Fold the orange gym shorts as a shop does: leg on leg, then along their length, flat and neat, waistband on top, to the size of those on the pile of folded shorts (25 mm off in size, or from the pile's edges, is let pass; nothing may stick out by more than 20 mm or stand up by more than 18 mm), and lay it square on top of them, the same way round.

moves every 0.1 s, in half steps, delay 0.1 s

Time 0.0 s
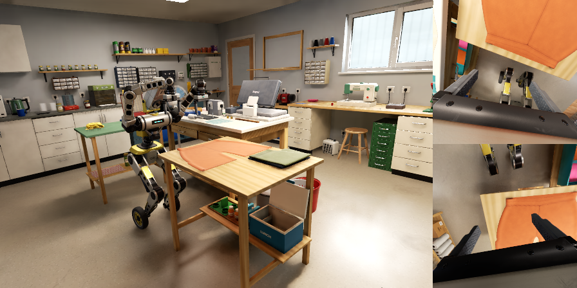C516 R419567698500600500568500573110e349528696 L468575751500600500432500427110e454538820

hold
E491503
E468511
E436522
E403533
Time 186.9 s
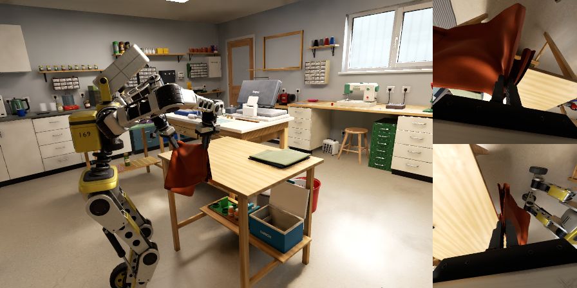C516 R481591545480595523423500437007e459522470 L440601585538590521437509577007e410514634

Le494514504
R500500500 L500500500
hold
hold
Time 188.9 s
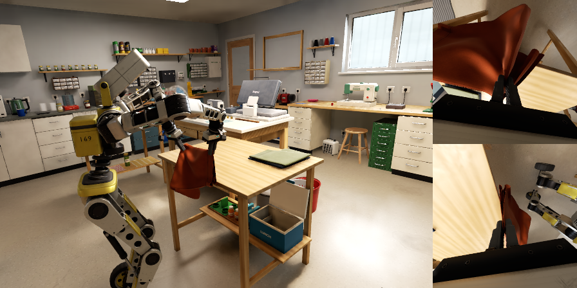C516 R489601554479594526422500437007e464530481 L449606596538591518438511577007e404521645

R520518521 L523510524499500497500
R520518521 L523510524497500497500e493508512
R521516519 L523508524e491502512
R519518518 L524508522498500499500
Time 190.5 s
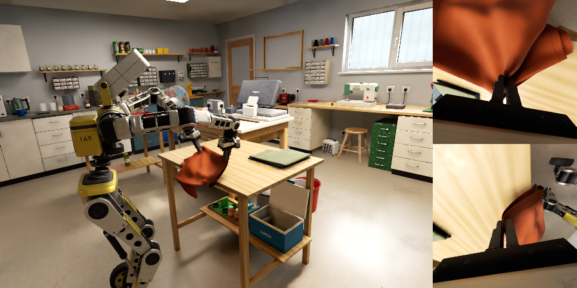C516 R508616571484595528419504441007e467545506 L471616616537593505442519579007e401532654

R517514511500504496500 L523508518493506502500
R515514510500506496500 L524510516493506502500
R518514503500506494500 L527512513493506502500e507516498
R522514498500506494500 L533512509492508503500e514518492
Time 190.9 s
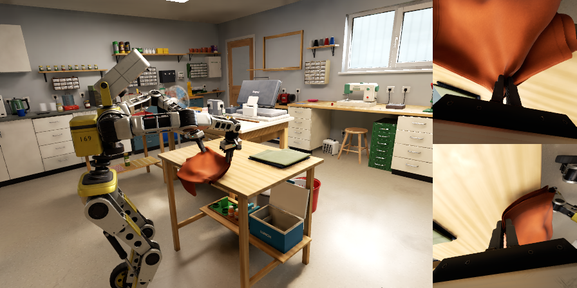C516 R511619573488595528417506444007e467548509 L477618619535594498446522581007e402536654

R526516493499508491500 L536512501490510503500
R528516489499508491500 L536514495490510505500
R528512483499508491500 L537512493490510505500
R527512480498508493500 L536512490490510503500
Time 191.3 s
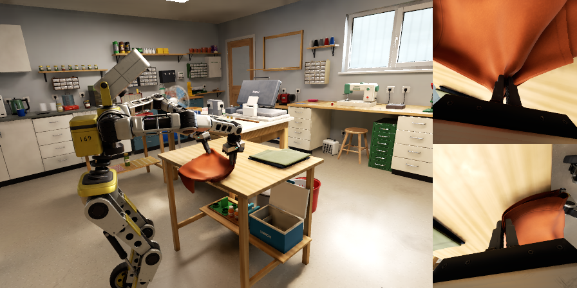C516 R517622570496596528415511449007e467550509 L485621619531594488451527583007e406543652

R524510482498508493500 L530510488493508502500
R524508482498506493500 L527508485495506502500
R523506479498504493500 L526506482495506502500
R521506478498504493500 L526506482494506500500
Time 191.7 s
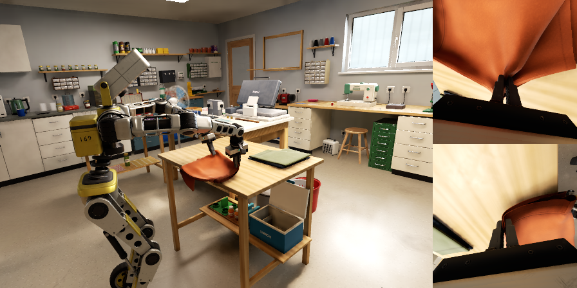C516 R523624566502596527413515453007e467551508 L491623615528594481455530584007e411549647

R521504478498506495500 L524508482494506500500
R524504477498506495500 L525506480496504500500
R524506477496504494500 L526506478496504500500
R525504475496504494500 L526506478496504500500
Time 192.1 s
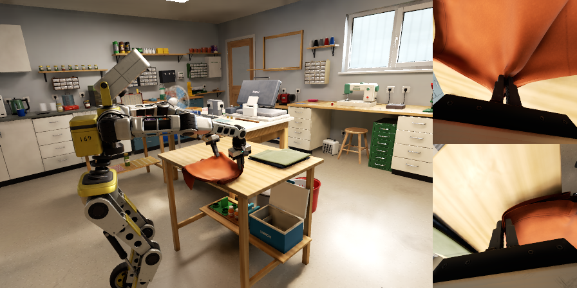C516 R528625561507597525412518456007e467552507 L497624611526593476458533584007e415553641

R523502474498504495500 L526504476496504500500
R523502473498504495500 L525504473496504500500
R523504474 L523504474
R519502477499502497500 L521504478498502499500
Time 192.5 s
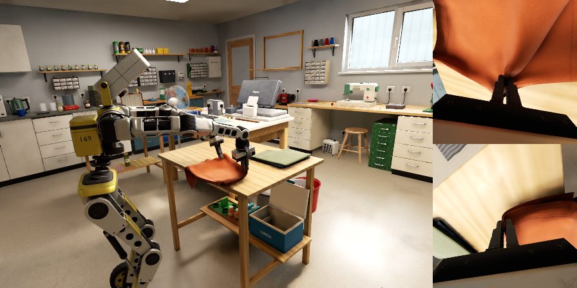C516 R533626555511597523411520458007e467553507 L502625605525593472460536584007e419557633

R515500482500502496500 L518500481496502499500
R513498484 L513500484
R509500488499502497500 L511500489
R507500492498502499500 L507500492
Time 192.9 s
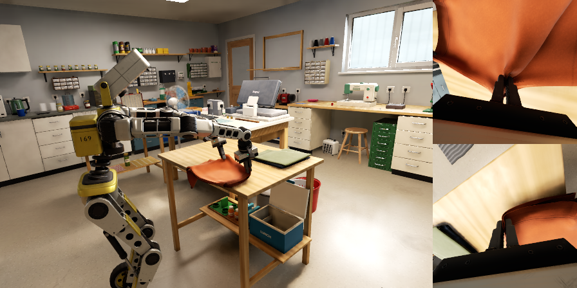C516 R536626552513597523411522459007e467554506 L505626602525592471461537584007e422559627

R506500496 L504500495
hold
hold
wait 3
R500500500500500500518
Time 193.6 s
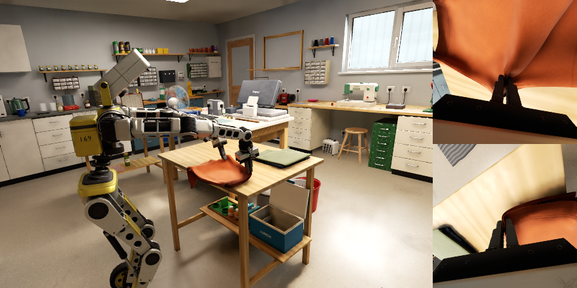C516 R536626551513597522411521459007e467555507 L506626601525592471461537584007e422559626

hold
hold
hold
R500500500500500500515
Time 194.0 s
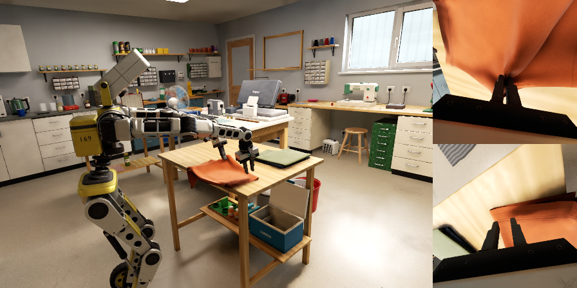C516 R536626551513597522411521459025e467555507 L506626601525592471461537584007e422559626

R502498501
R502494501500500500504
R500486500
R500476496
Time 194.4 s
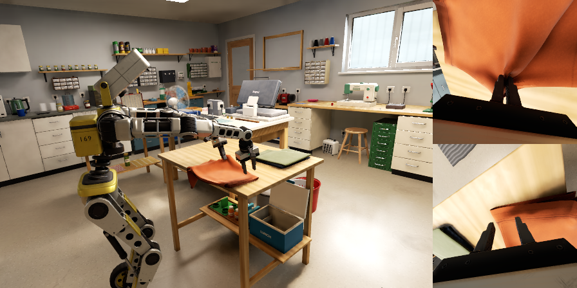C516 R537625551513597522411521459044e467554507 L506626601525592471461537584007e422559626

R501468492
R502466490
R501470492
R498476493500498500500
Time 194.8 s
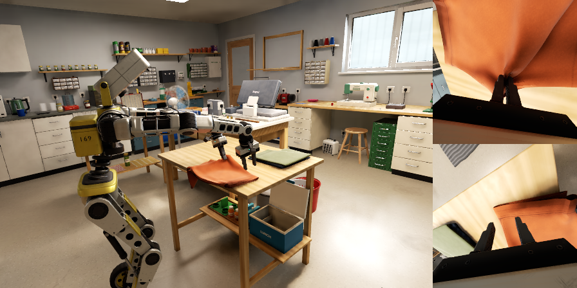C516 R537618550513597522411522459044e468549503 L506626601525592471461537584007e422559626

R499488491503496499500
R502498490506494496500
R501504487509490493500
R497502486513486490500
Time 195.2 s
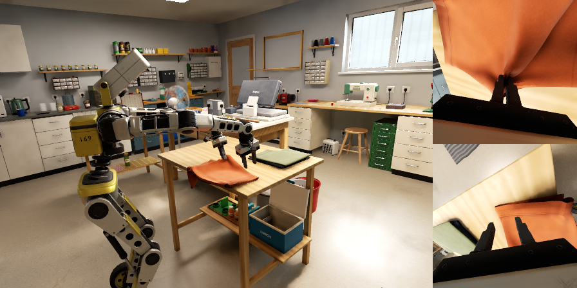C516 R537617547515595527414526456044e468547497 L506626601525592471461537584007e422559626

R492500486516484487500
R487500489517482483500
R483496494520480482500e490492432
R479492498520480482500
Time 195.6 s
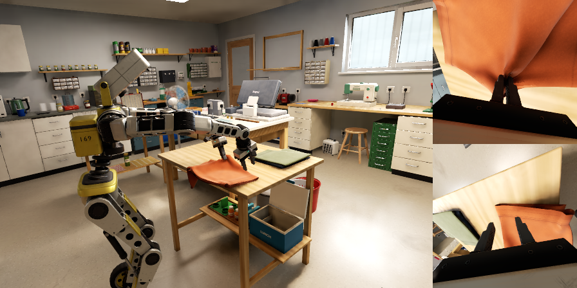C516 R534616545522588541425542449044e467545482 L506626601525592471461537584007e422559626

R476488506521482480500
R472486511521482480500
R471482514519482477500
R469480518519484477500
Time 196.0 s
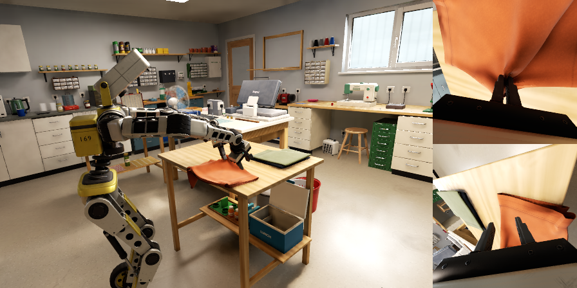C516 R528613547528577557441561448044e463546469 L506626601525592471461537584007e422559626

R470478523520484476500
R469476525520486476500
R468474526519488473500
R468474528519488473500
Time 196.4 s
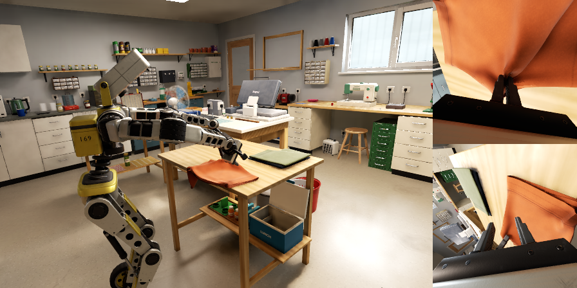C516 R522608552535561571460578453044e459548461 L506626601525592471461537584007e422559626

R469474531519488473500
R472474534517488472500
R471474536516490470500
R468476537518492470500
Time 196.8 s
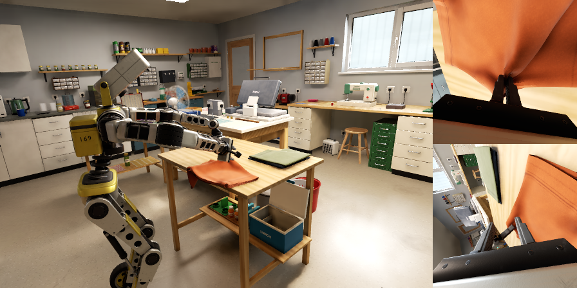C516 R515602559540543581482590461044e458551458 L506626601525592471461537584007e422559626

R466480538517492472500
R462490537516492476500
R458498535515494478500
R452508531514496480500
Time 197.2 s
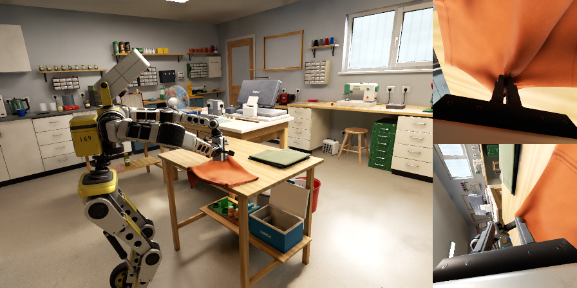C516 R507599568542524588502596473044e459552460 L506626601525592471461537584007e422559626

R447512527513496484500
R442514523514498486500
R436520520513500490500
R433526517511502494500
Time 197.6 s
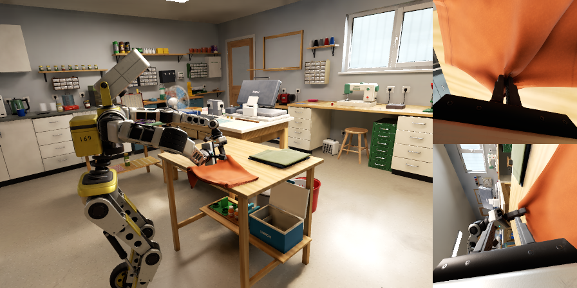C516 R494603573543510590513598482044e460558463 L506626601525592471461537584007e422559626

R432532515512502496500e504536519
R429536511511504498500e504538523
R426540508510506502500
R425542505509508505500
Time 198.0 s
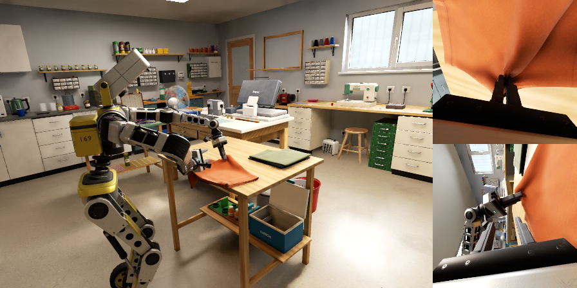C516 R478610575546503589514599490044e460568468 L506626601525592471461537584007e422559626

R424542503508512507500
R423544498507514509500
R423546494506516511500e482566530
R426546493504518512500e479564533
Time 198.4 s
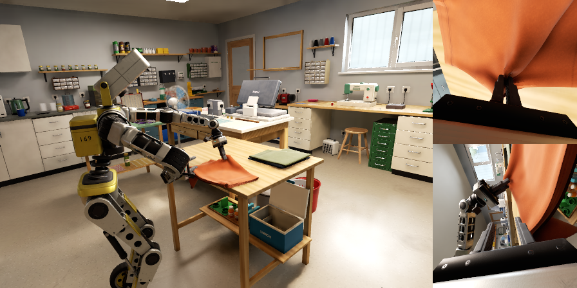C516 R461620575555501584506600494044e457582473 L506626601525592471461537584007e422559626

R435540492502518511500e475560527
R447532492500516511500e475552520
R462524494499512508500e479538515
R474516494500508506500e486524509
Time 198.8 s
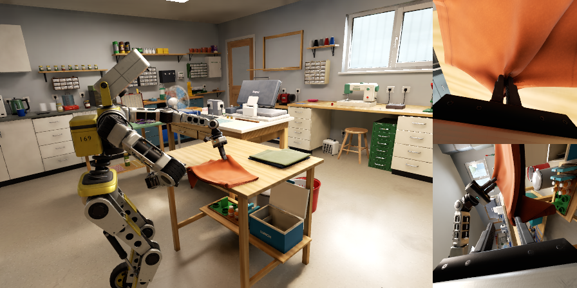C516 R449627573564506577498600494044e452593478 L506626601525592471461537584007e422559626

R486508497500504504500
hold
hold
R502502501
R505504504
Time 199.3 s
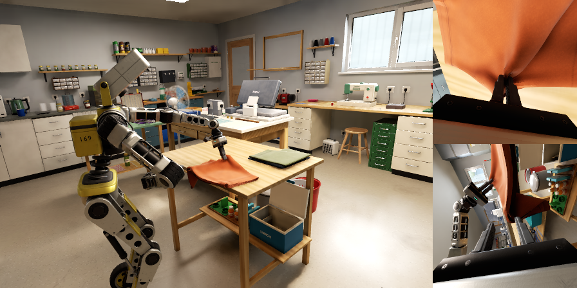C516 R447629573565507575496600495044e451595479 L506626601525592471461537584007e422559626

R508504507
R513506511
R516510515
R517510517
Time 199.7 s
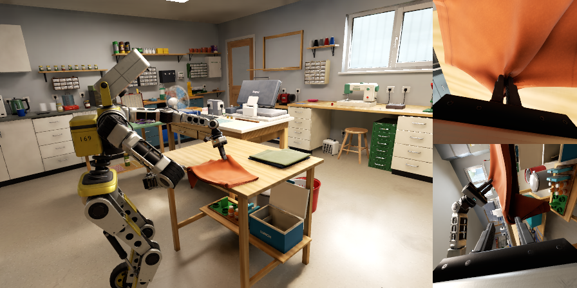C516 R450630574565507575496600495044e451595480 L506626601525592471461537584007e422559626

R517508517
R517504517
R517502517
R519500518
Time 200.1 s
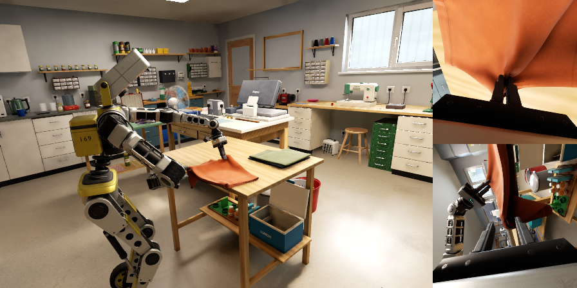C516 R453631578565507575496600495044e452595483 L506626601525592471461537584007e422559626

R519500518
R517502517
R517500517500500500497e509492516
R519498518
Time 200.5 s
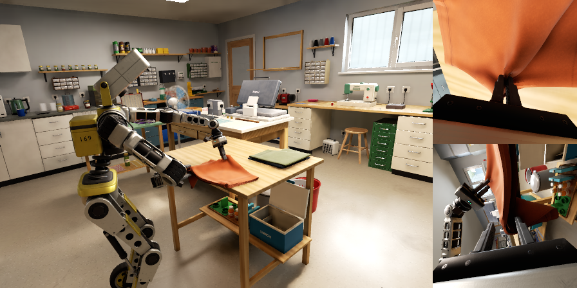C516 R457632582565507575496600495043e453594486 L506626601525592471461537584007e422559626

R516498519499500502496
R516496519
R517496517500500500496
R514496514
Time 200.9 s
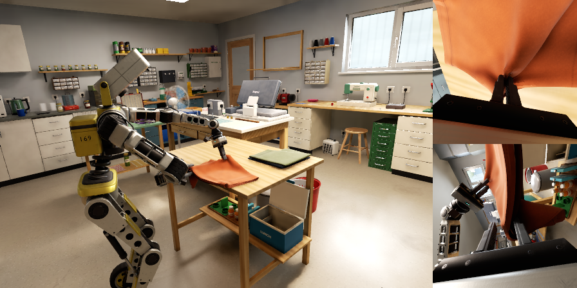C516 R461631587565507575495600495033e454593488 L506626601525592471461537584007e422559626

R509498510
R504498506
hold
hold
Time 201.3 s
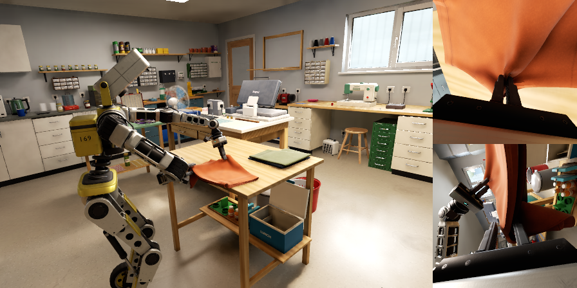C516 R462631588565507575495600494033e454593489 L506626601525592471461537584007e422559626

hold
hold
hold
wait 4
R507500505500500500492
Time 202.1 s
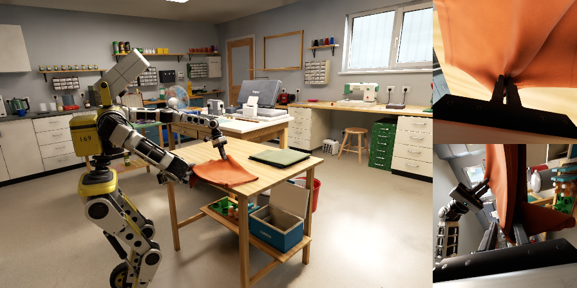C516 R462630588565507575495600494032e454593489 L506626601525592471461537584007e422559626

R509502505501500498482
R508502507
R504504506500500500493
hold
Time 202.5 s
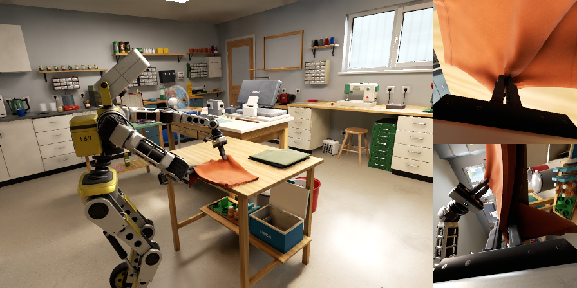C516 R464631589565507575496600495006e454593490 L506626601525592471461537584007e422559626

R501502503
hold
hold
hold
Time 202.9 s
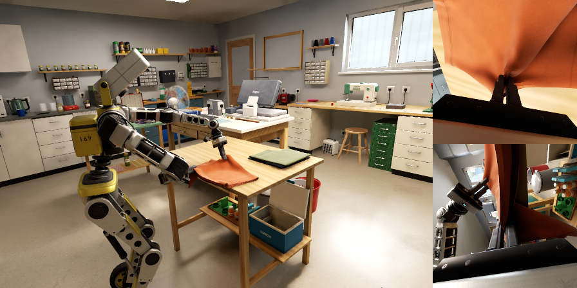C516 R464631590565507575496600495006e454593490 L506626601525592471461537584007e422559626

hold
hold
hold
hold
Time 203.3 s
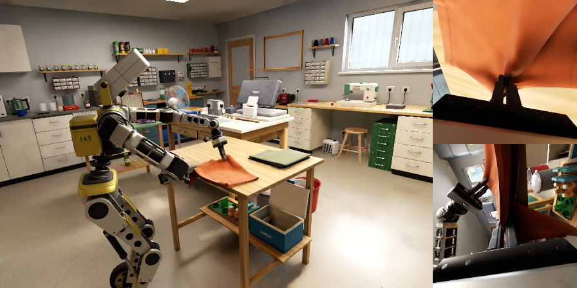C516 R464631590565507575496600494006e454593490 L506626601525592471461537584007e422559626

hold
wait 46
R501494498 L502494501
R501486498500498500500 L502488501499500502500
R501478496 L500480500
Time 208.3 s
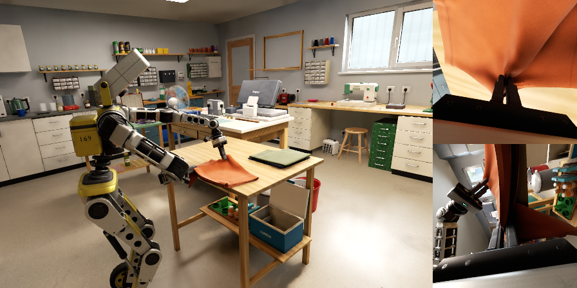C516 R464630589565507575496600494006e455592489 L506625601525592471461537584007e422559626

R501474496498498499500 L499474502499500502500
R500466494498496499500e515476489 L499466502499498504500
R501458492498496499500e517470485 L500462500500498506500e506474490
R502458490498496499495e514470482 L500460500500498506500
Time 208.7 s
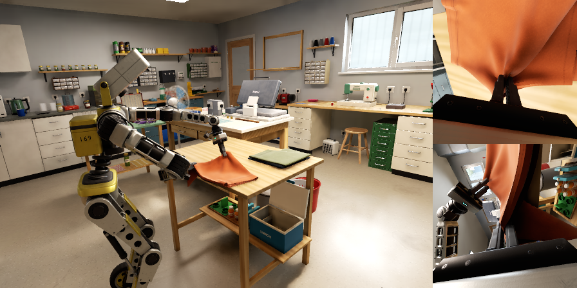C516 R464624588563508577496600493006e457588486 L506619601523593470459537583007e423555625

R501458492498494499500 L499460502498496506500
R501460492498494499500 L497462501498496506500
R501458492498494499500 L498462499500496506500
R502460490498494499500 L500462500500496504500
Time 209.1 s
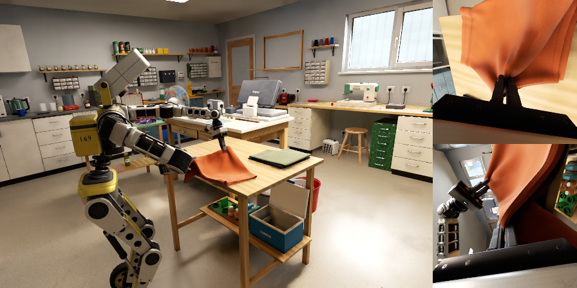C516 R464615586560509579497600491004e460581482 L506610602519593470455536582007e424550623

R502460488498494499500 L497464501499494504500
R502462488498492499500 L497464503498494506500
R502462490499492497500e509462478 L497464503498494506500
R504462489499492497500 L498466499498494506500
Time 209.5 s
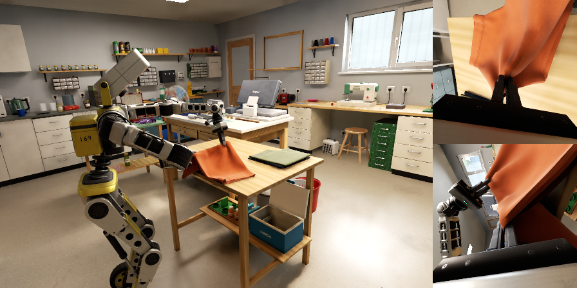C516 R465606584556510582498599489004e461574476 L505602602516594470450534580007e424547622

R504464489498492499500 L499466502498494506500
R502470490498494499500 L500470500499494504500
R501474492498494499500 L497478501499496502500
R502480494 L497484501499498502500
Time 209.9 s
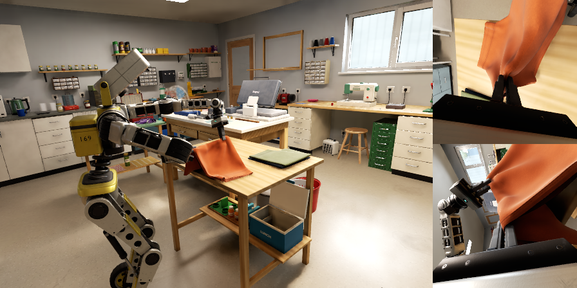C516 R465599581552511585499599488004e462567471 L505595602515594469446534577007e424544620

R502488494500496500500 L499488502499498502500
R501494496
L500498500
hold
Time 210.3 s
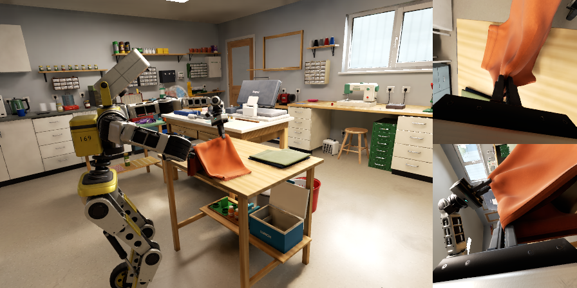C516 R466596580549511586499599488004e461566469 L505593602514594469444533576007e425544619

hold
L500498500
hold
hold
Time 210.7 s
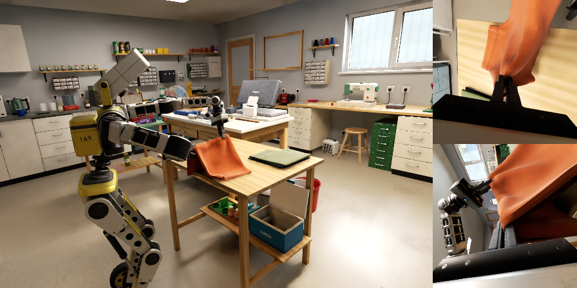C516 R466596580549511586499599488004e461566469 L505593602514594469444533576007e425544619

hold
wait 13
R500496500498500499500 L500496500499498502500
R499492497 L498492499499496502500
R500490496498498499500 L498490499499496502500
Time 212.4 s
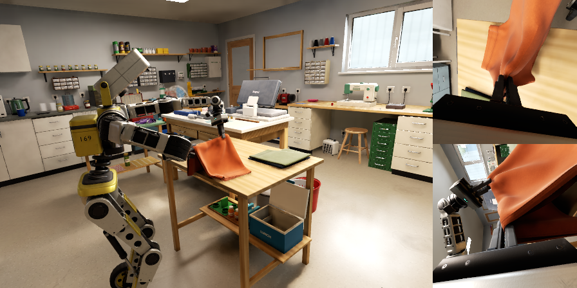C516 R466596580549512586499599487004e461565469 L504593602513594469443533575007e425544619

R501486496 L499486502499496502500
R502482494500496500500 L498484499499496502500
R501480492501492498500 L497482501499496502500
R500476489499492497500 L494478504499494504500
